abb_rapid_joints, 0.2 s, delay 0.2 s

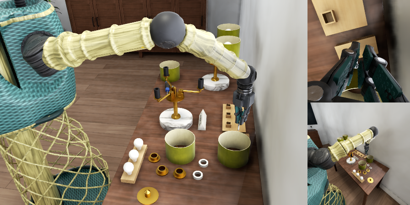R joints 114 45 24 76 -55 -51 -11, 816 -553 120, 0 0 -100, 34 -94 0, 9. Torso joints 689. Base. Camera 0 -1370 937, 35 77 -53, 89 -46 -7
MoveAbsJ [113.7,44.8,24.0,76.1,-54.8,-51.0,-11.4], vmax, fine, tool0;
g_MoveTo 9.3;
Set_torso [689.1];
Set_base [0.0,0.0,0.0];

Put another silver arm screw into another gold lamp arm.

MoveAbsJ [117.8,45.5,22.9,81.4,-57.0,-51.2,-14.0], vmax, fine, tool0;
g_MoveTo 0.0;
Set_base [0.1,0.0,0.0];
